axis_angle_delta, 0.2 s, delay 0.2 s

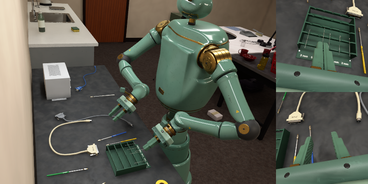R 431 21 92, 78 15 -60, 17 -98 -3, 40. L 342 270 74, 81 2 -59, 2 -100 -1, 0. Camera 760 967 816, -38 -79 -49, -92 37 11

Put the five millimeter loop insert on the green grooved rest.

right position: 0.0 0.0 0.0; rotation: -0.33 -0.63 -0.70 0.3
left position: 0.5 0.7 -2.1; rotation: 0.74 -0.29 -0.60 0.1
